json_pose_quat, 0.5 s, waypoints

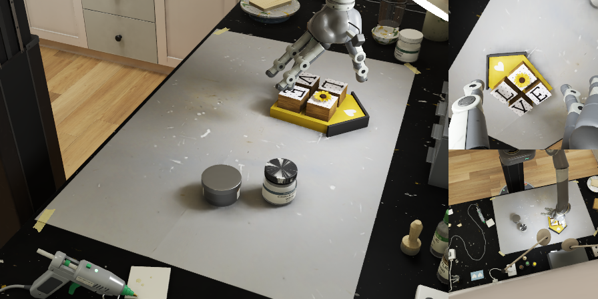R 646 208 123, -3 -2 -100, -82 -57 4, 152, tips 0 -92 176, 30 124 157, 0 89 178, -30 125 157. Base. Camera 762 -943 782, -23 76 -61, 95 31 2
{"arm": {"position": [0.646, 0.208, 0.123], "rotation": [0.016, 0.887, -0.462, -0.008], "gripper": 0.152, "thumb": [0.000, -0.092, 0.176], "index": [0.030, 0.124, 0.157], "middle": [0.000, 0.089, 0.178], "ring": [-0.030, 0.125, 0.157]}, "base": [0.000, 0.000, 0.000]}

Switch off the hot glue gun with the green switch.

{"arm": {"position": [0.615, 0.144, 0.143], "rotation": [0.043, 0.874, -0.483, 0.014], "gripper": 0.115, "thumb": [0.000, -0.073, 0.175], "index": [0.030, 0.124, 0.158], "middle": [0.000, 0.064, 0.178]}}
